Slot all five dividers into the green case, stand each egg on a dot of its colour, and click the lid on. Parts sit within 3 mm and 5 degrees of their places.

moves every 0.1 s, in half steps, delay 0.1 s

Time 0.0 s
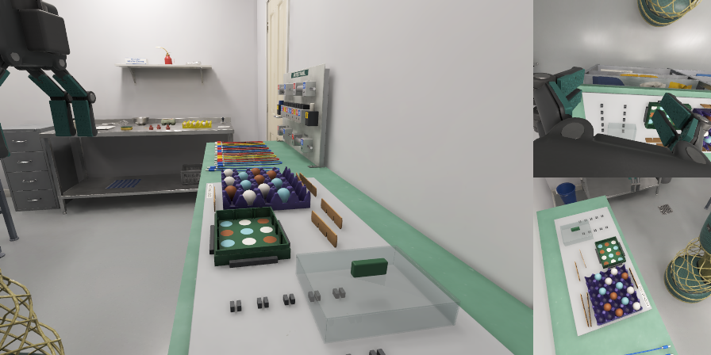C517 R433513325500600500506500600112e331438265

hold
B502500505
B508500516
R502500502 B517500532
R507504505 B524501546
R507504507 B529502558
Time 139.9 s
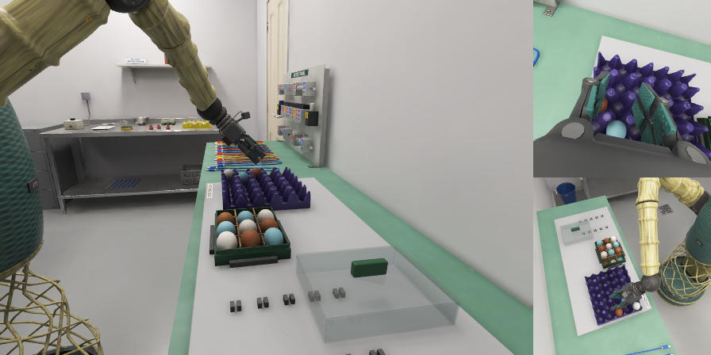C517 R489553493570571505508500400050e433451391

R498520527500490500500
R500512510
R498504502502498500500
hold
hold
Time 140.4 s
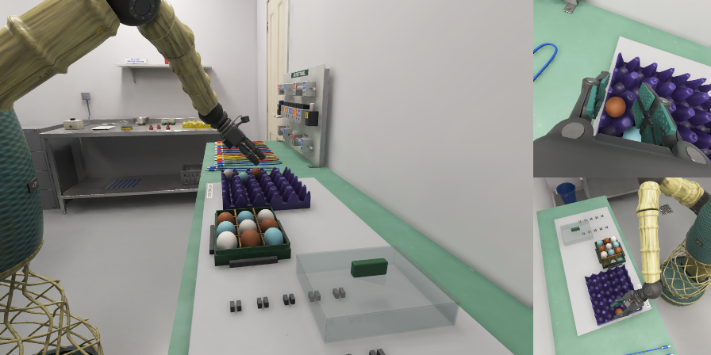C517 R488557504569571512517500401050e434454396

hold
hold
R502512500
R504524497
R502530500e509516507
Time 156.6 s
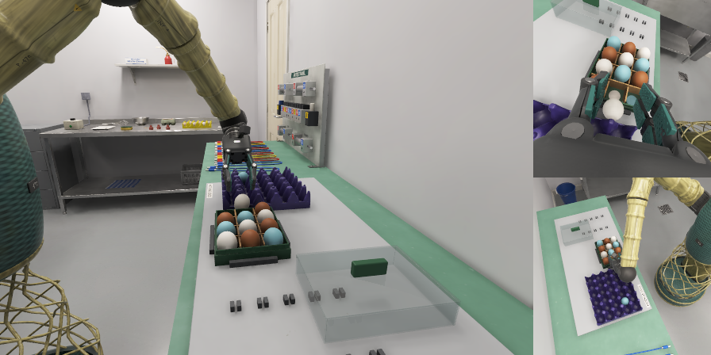C517 R480557428514562423402500481052e434449384

hold
hold
hold
R504502499503492506497
R508504501507484515500
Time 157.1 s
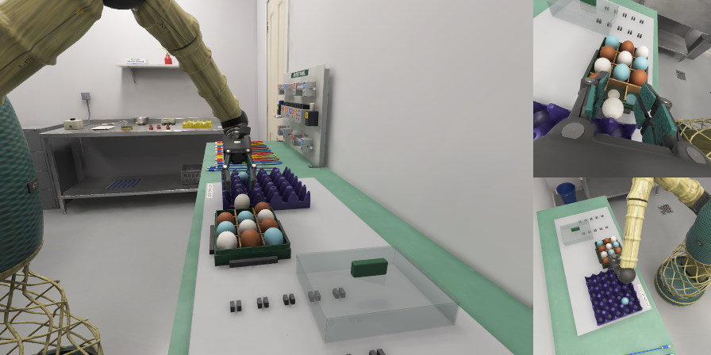C517 R480557428514562423402499482052e434450385

R510508500506476523500
R511510502505470528500
R511510504503468528500e517514471
R509508503501470528500e518518475
R506508501498476523500e512514486
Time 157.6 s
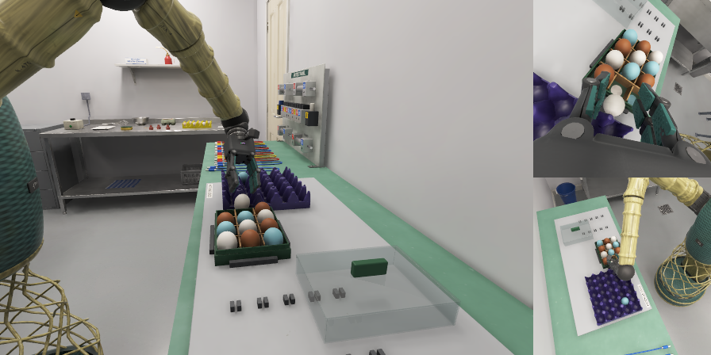C517 R483559429517569429412478457049e437452378

R504506501496484515500e507508495
R502500502497492507500
hold
hold
hold
hold
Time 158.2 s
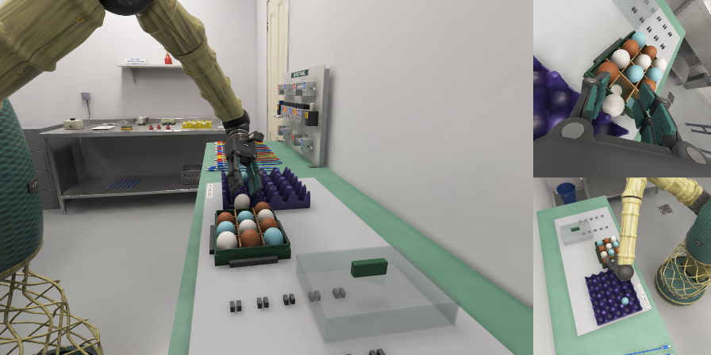C517 R484560429518569430420469449049e439455376

R498506500
R498512500502500500500
R500514500
R500512500
R500514500500498498500
R500512500
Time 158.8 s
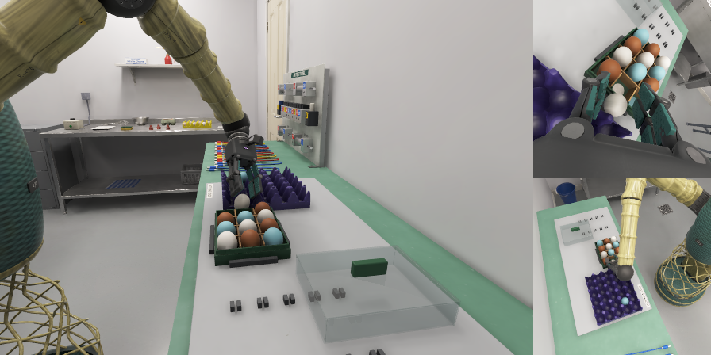C517 R484563429518569430419470449049e440456376

R500508500
hold
hold
R498498500500500500486
hold
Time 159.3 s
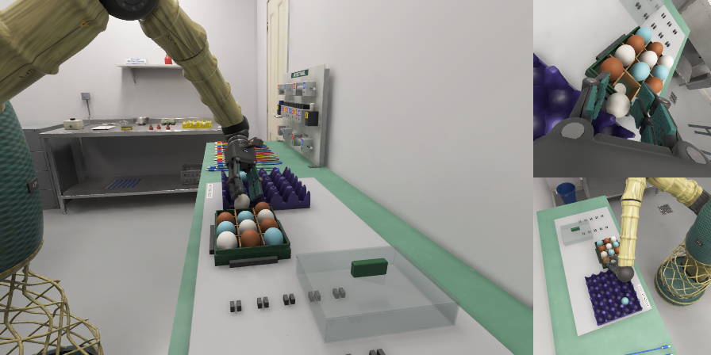C517 R484565429519569430420470448049e440456377

hold
hold
R500500500
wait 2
R500490498
R500480498502500500500e496492487
R498476498505496495500e492484477
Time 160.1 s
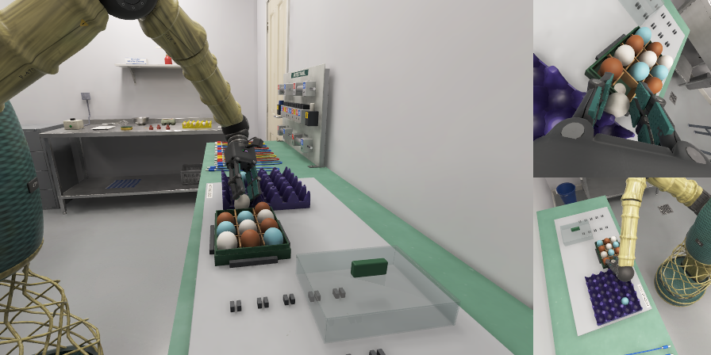C517 R484564428519569430420470448039e440456377

R497474496509488490500e485474470
R498472488511480484500e478462457
R497474480515476481500
R497480472517476481500
R501488467515474481500
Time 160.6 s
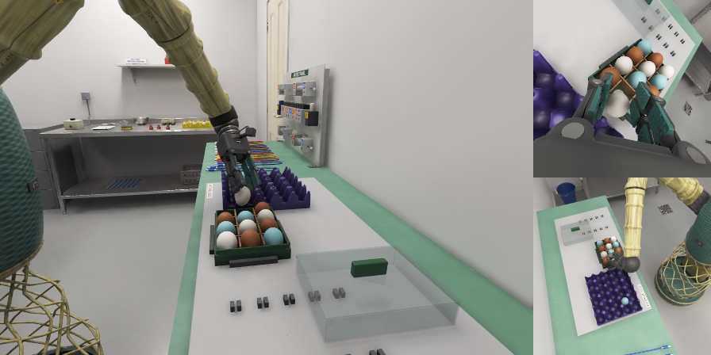C517 R483557426535572440425484436039e435448366

R503494467515474481500e481478424
R501500467515476483500e485488423
R501508469512482486500e490494441
R500512478507488491500
R500516490503494495500
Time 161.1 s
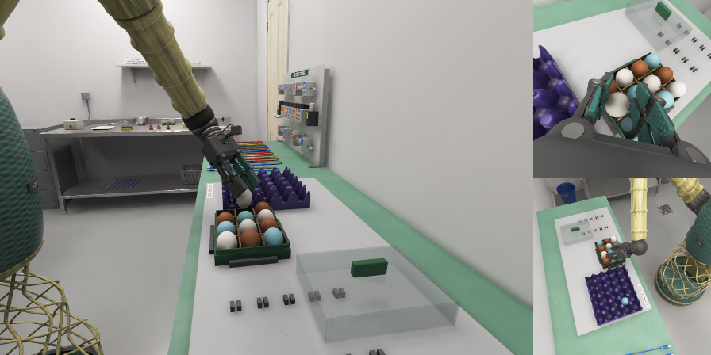C517 R483557417558571461440505420039e430442348

R500516498
R500510500
hold
hold
hold
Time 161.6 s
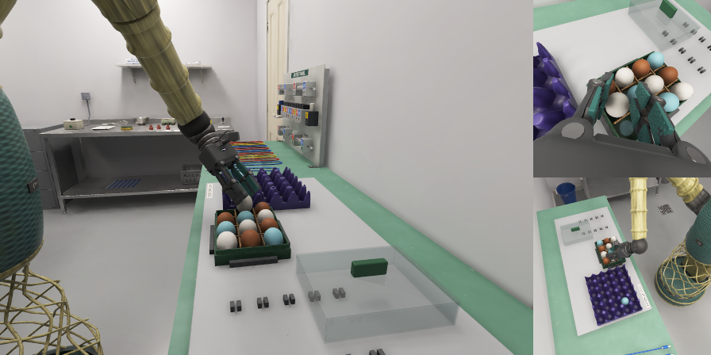C517 R483560416561571464443507418039e431443346

hold
R500502500
R500506500
R500510500
R498512500
R498510498
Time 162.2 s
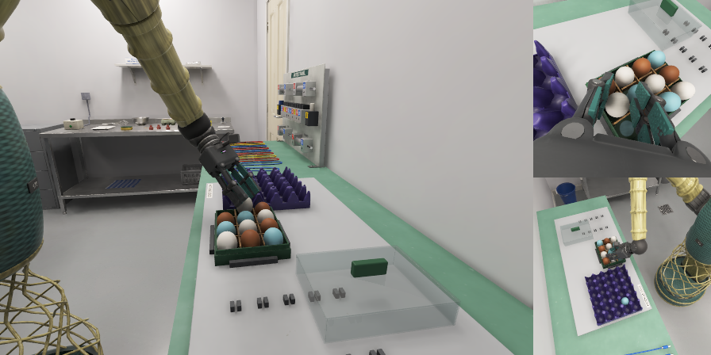C517 R484562415561571464442507419039e431444347

R500510500
R500510500e508510499
R498510500
R498510500
R500510500
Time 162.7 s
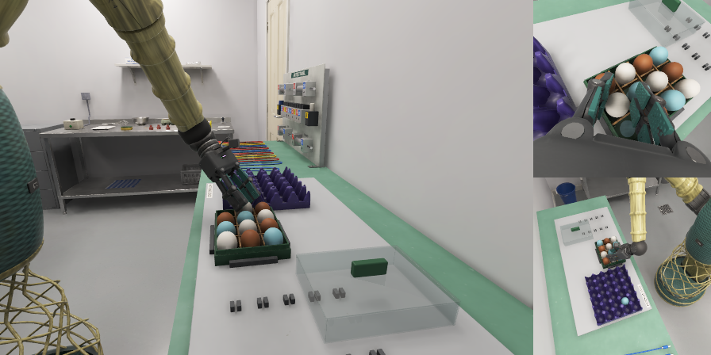C517 R483565415561571464442507419039e433445348

R500510502
R500510500
R498508500
R500500500
hold
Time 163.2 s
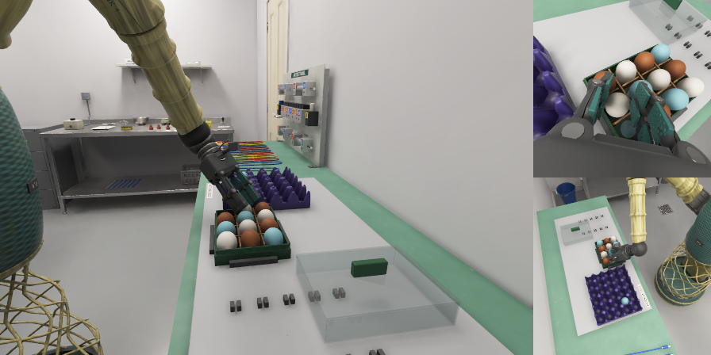C517 R483566415561570464443508419039e434446349

hold
hold
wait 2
R498498498
R495498497
hold
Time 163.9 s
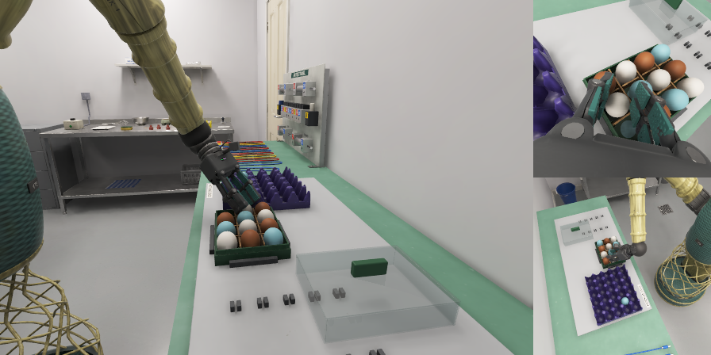C517 R483566415561571464442507419039e433446349

hold
R500500500
hold
R500500500500500500511
hold
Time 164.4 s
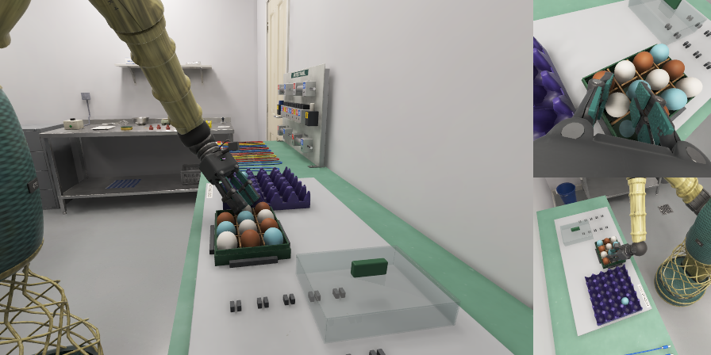C517 R483566415561571464443507419039e433446348

hold
hold
hold
hold
R498476500
R499452506500498500500e479478483
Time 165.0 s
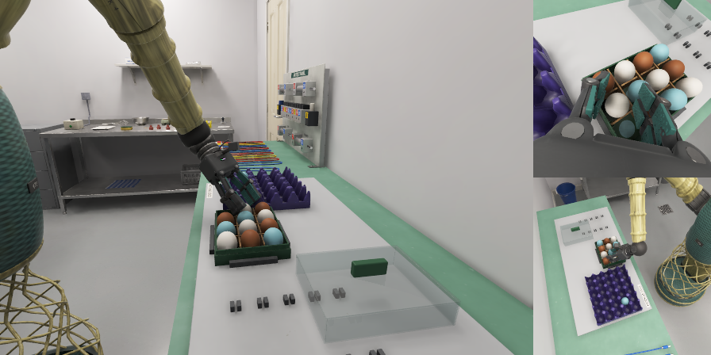C517 R483566415561571464442507419050e433446348

R497438533498488500500e478476492
R495440564498478502500e479476510
R494460598498470502500e490484538
R492480621498464500500e500496559
R490494630496462501500e506506570
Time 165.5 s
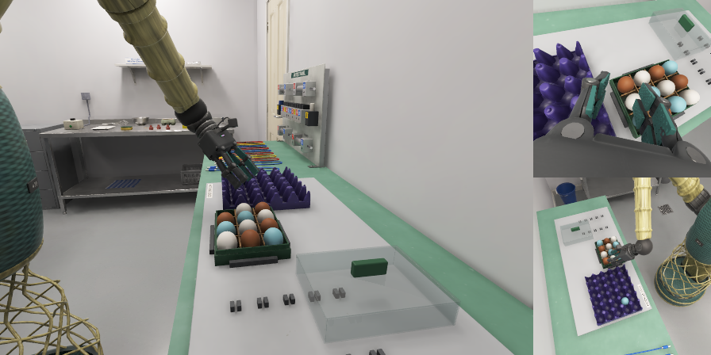C517 R482552431565571474458506409050e428440350

R490500630496462501500e508510570
R490500630498462500500e509512567
R492500629498462500500e509514565
R491504627498462500500e509518563
R490508621498464500500e510522559
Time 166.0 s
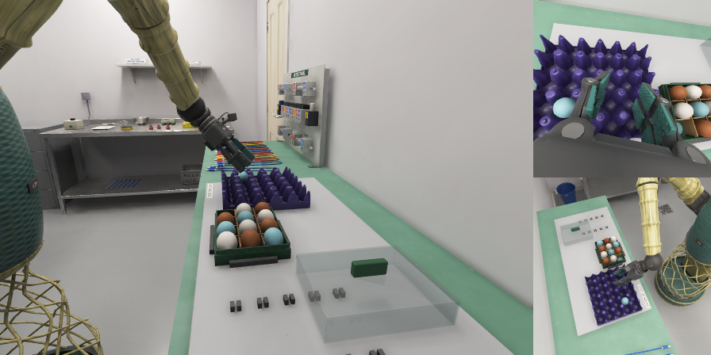C517 R480552466570571495492501400050e430442369

R491512603500468500500e509522551
R494514582500474500500e509520541
R495520554500482500500e509520529
R497522529502488500500e509516517
R500514512e507510505
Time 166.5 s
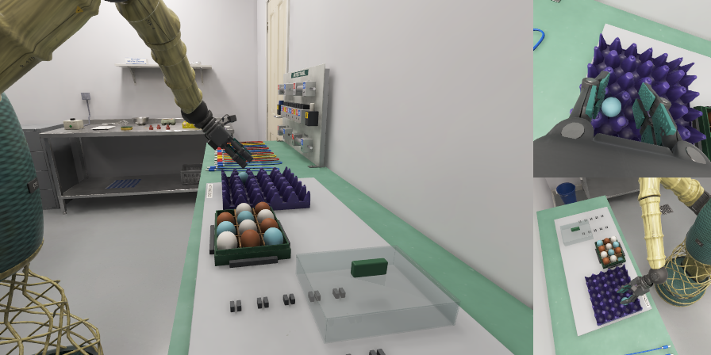C517 R478556488569571510515500401050e432448383

R500504502500498500500e504504499
hold
hold
hold
R498512500
R498526500
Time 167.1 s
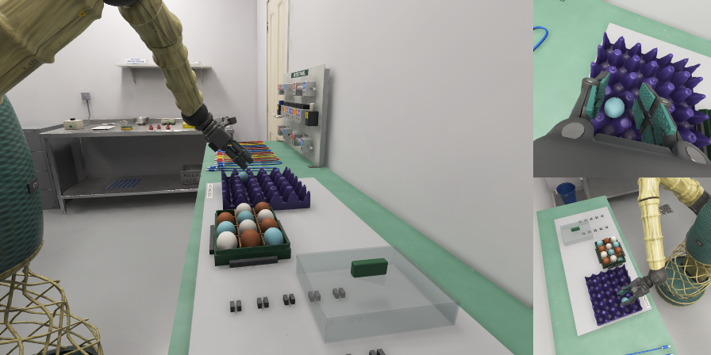C517 R478557489569571512517500401050e433449384

R498532502
R500528500
R498524500e509514507
R498520500e511514504
R500512500
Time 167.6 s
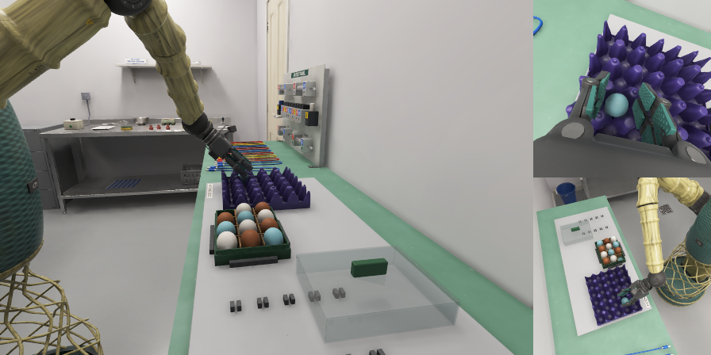C517 R478565489569571512517500401050e435452387

hold
R498500500
R498500500500500498486
hold
hold
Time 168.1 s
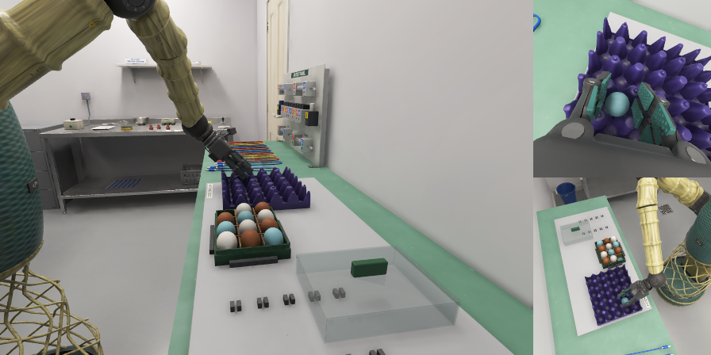C517 R478566489570571511517500401040e436453387

R500498500
hold
R500498500500500500496
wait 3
R500480502
R500458502
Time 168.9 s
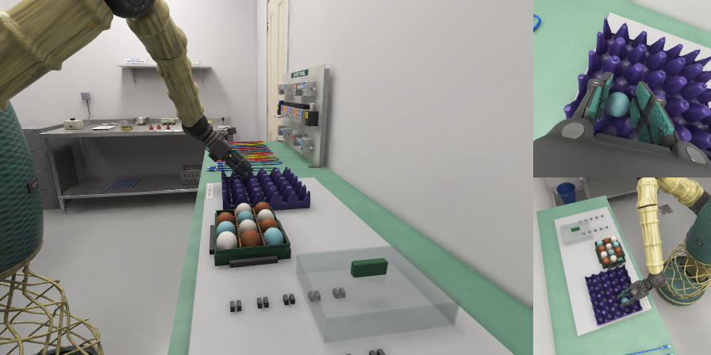C517 R478565489570571511517499401039e435453387

R498444500e488476476
R498442498
R501444496
R500448488502502500500
R495466456502512500500e490478463
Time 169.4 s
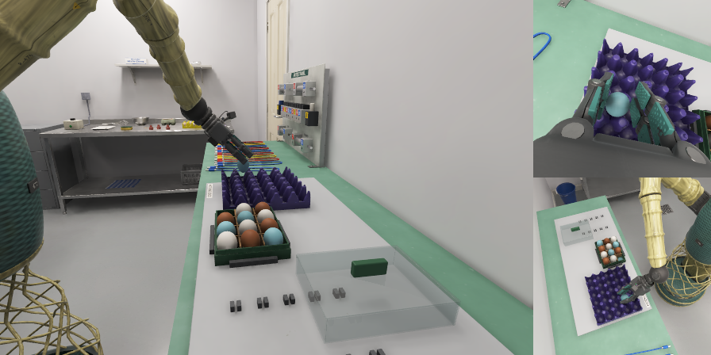C517 R478551489570571511516500401039e431446382

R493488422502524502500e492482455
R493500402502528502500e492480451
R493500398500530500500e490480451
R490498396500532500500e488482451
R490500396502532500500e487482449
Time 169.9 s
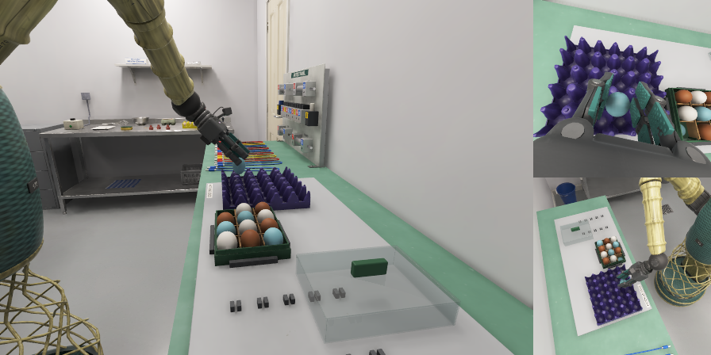C517 R476548466571571498494502400039e429441370

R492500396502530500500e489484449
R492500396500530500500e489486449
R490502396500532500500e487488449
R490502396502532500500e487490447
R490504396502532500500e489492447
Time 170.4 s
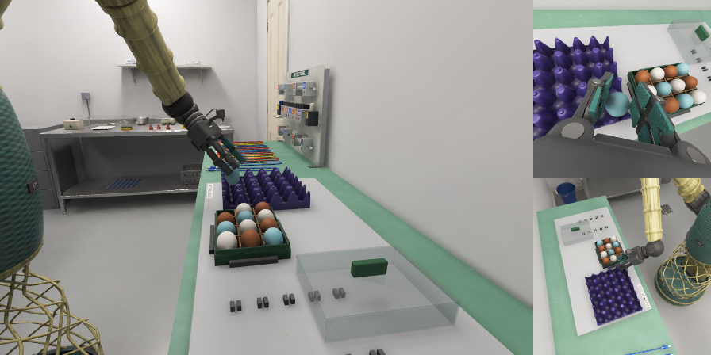C517 R473548438568571480467505406039e425437355

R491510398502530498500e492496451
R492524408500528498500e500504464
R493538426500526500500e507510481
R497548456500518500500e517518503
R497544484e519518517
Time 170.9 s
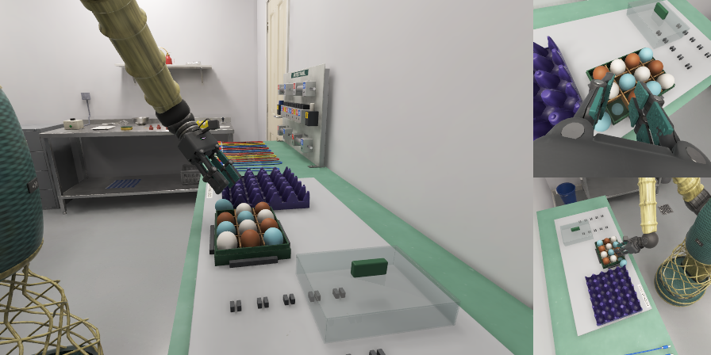C517 R471554414562571466445508417036e424437343

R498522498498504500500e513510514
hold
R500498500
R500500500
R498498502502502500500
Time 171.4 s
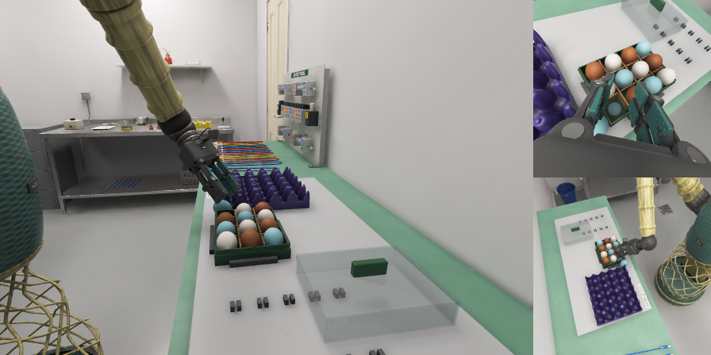C517 R471558413561571463443507418036e427439345

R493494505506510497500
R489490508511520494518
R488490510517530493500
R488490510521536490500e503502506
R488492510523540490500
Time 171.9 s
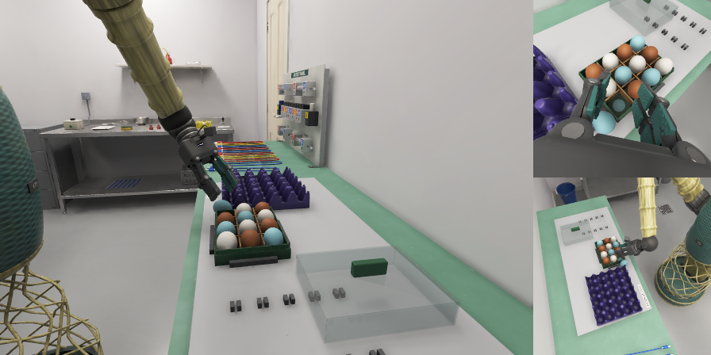C517 R469556415557572460430518431054e426438347

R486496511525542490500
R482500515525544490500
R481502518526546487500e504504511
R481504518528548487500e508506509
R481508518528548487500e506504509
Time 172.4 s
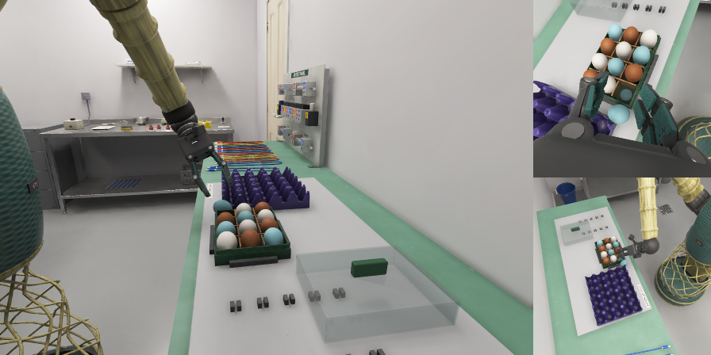C517 R465556419549576457413537467054e427439350

R477508520530550487500e504502511
R477510522530554487500e504504510
R480512524532556486500e504504510
R479518522532554486500e505504505
R483524517532552486500e506506501
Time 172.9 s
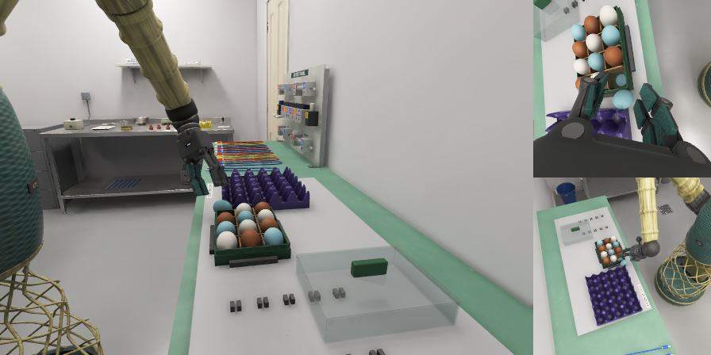C517 R459559425537583459418550529054e428440353

R488526510528548487500e506508499
R493524505521536492500
R496518503513520496500
R498510502
R498502500500502500500
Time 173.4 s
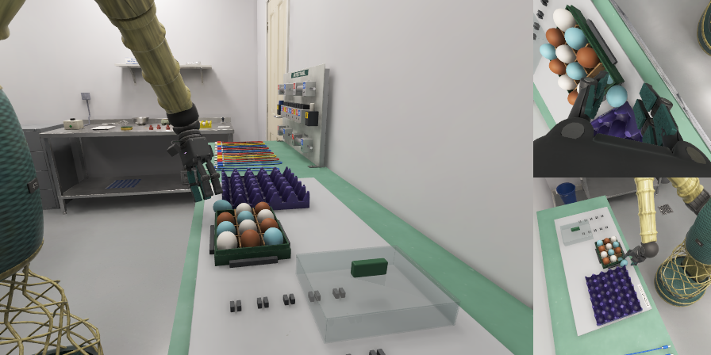C517 R456565427532588465438547562054e429441353

R500500500
R500500500500500500500
hold
hold
R501506494507498491500
R504514487515496483500
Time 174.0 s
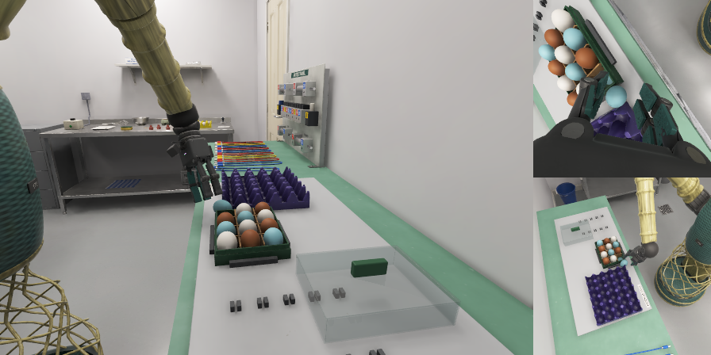C517 R456565427531588464438547563054e430441354

R504518485515496481500e498498474
R506518489512496486500e501502482
R507518495507498493500e503504493
R506514497e506506499
R502508498
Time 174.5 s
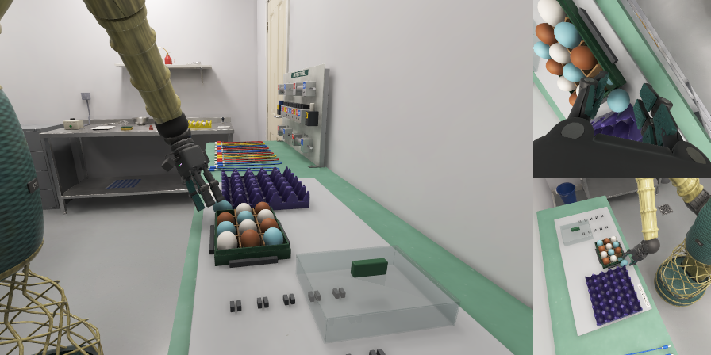C517 R458570424543587475442548566054e429441349

hold
R500500500
hold
hold
R502504500
R502508500
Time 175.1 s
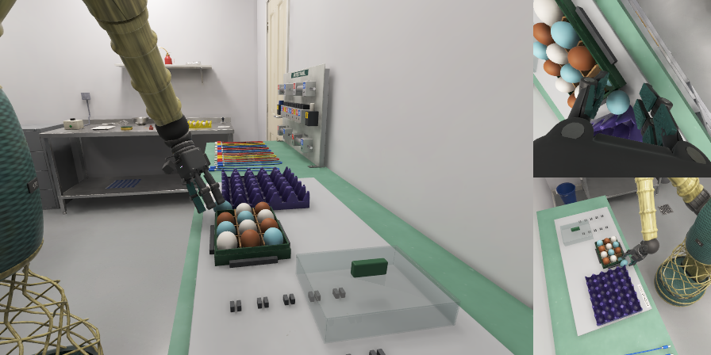C517 R458571423543587475442548566054e429441349

R502508500
R502508498
hold
hold
R500500502500500500483
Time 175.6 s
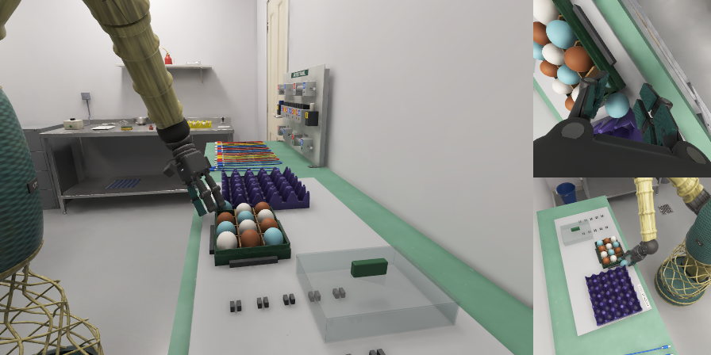C517 R459573423543587475442548566054e430442350

hold
hold
hold
hold
hold
R500490498500500500496
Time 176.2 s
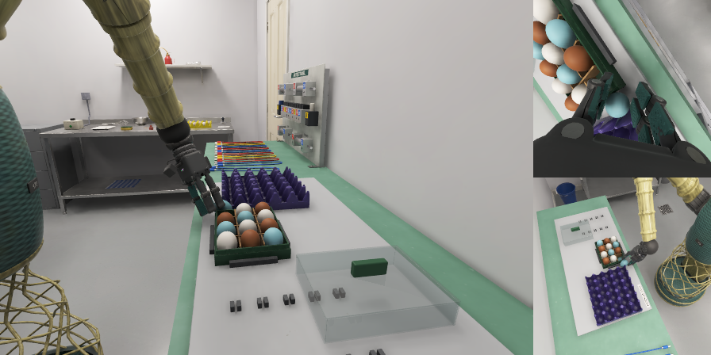C517 R459573423543587475442548566040e430442350

R500480498498498500500
R500478498494492501500
R502480498488486502500
R506480497481478505500e495494505
R506480497475472508500e495494509
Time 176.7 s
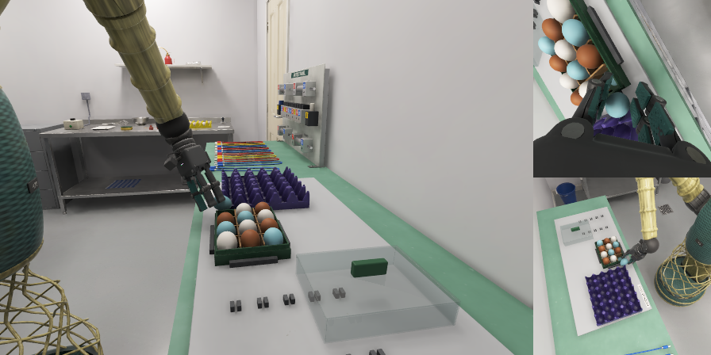C517 R459568422544586473436551558040e428440349

R505480495473470509500e492492514
R508478497473468507500e491490516
R508478497471468509500e492490515
R507480495471468509500e492490515
R509482494473468509500e490492514
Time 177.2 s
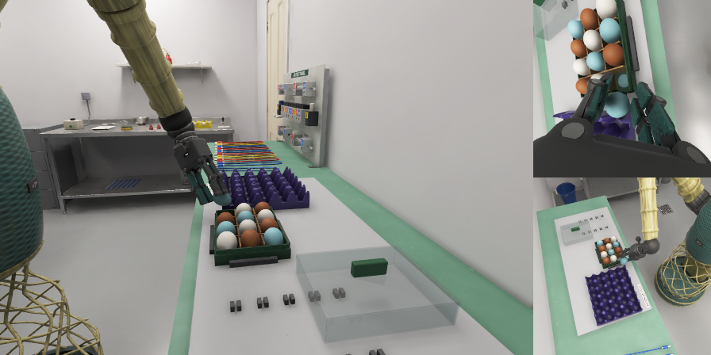C517 R461563421546581465420555522040e426438352

R509482492473468507500e490492512
R509484492473470507500
R511486492473470509500
R511490492473470509500
R509492492475470506500e495496509
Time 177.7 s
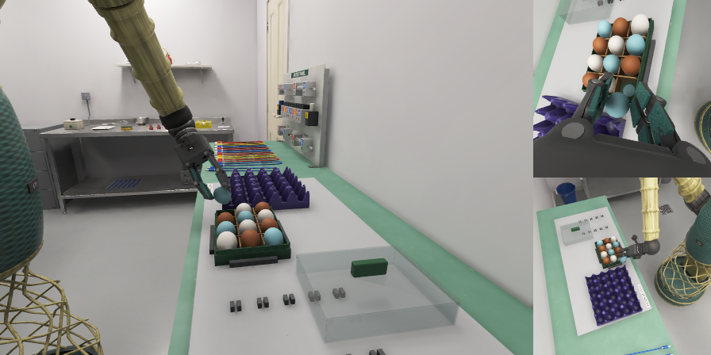C517 R464559419551575459414549484040e424435355

R509492492475472506500e497498507
R509494492475472508500e497496507
R509496494477474508500e495496509
R507496495479476506500e495496509
R507496495479476506500
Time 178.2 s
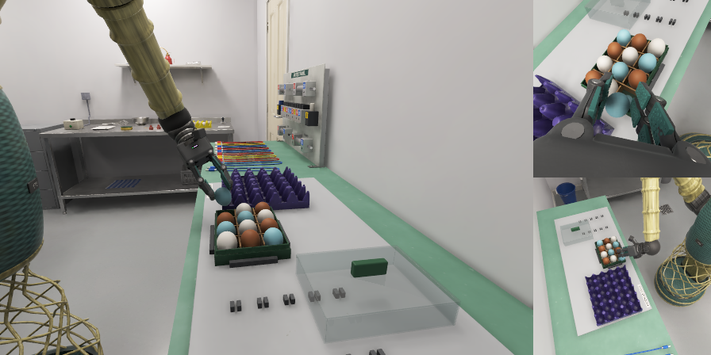C517 R467557417557570456419537454040e423434357

R507498495479476506500
R506498497481478505500
R506496497483478505500
R506496497483478505500
R506498497483480505500e500500500
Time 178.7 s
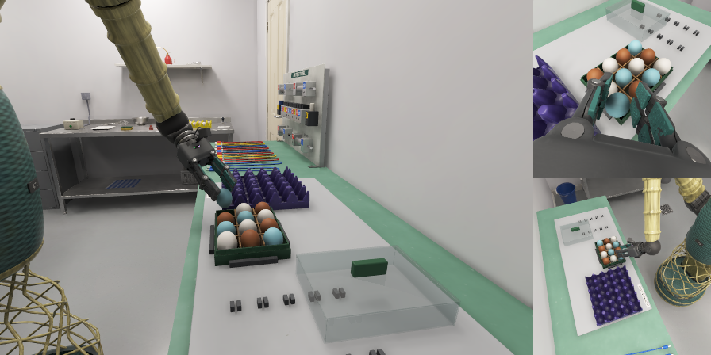C517 R469557416563564457432520430040e421433360

R504500497485482505500
R504502497487484504500
R503504493489488504500
R503508491494494503500
R503514493498496500500
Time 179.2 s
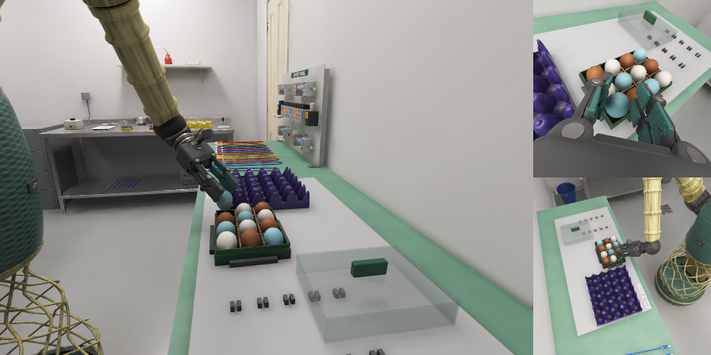C517 R470557414567562458442508419040e421433360

R501516496
R500510500500500500500
hold
hold
hold
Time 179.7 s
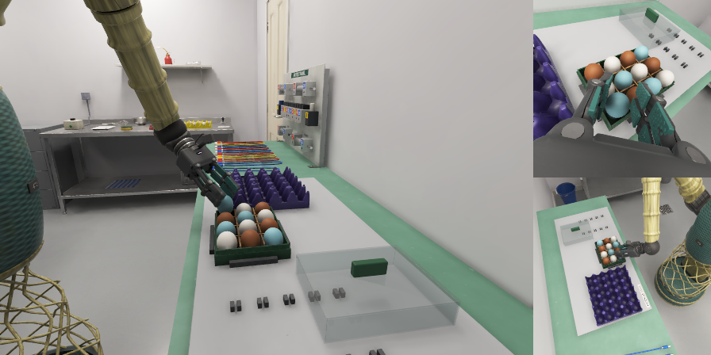C517 R470560414567562459443507418040e422434361

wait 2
R500504500500500498500
R500508498
R500510498500500498500
R500510500
R500510500500500498500e511508504
